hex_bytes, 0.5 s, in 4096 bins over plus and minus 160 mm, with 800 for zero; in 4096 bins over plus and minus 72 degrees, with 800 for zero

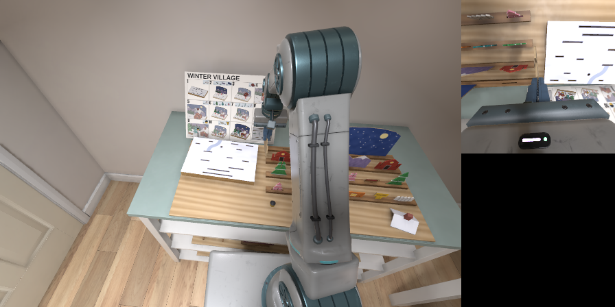R 137 580 568, 0 100 2, -100 0 6, 2. Base. Camera 1543, 0 77 64, 100 0 0

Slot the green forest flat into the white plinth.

966ACA8E47EB803384FFF800800800
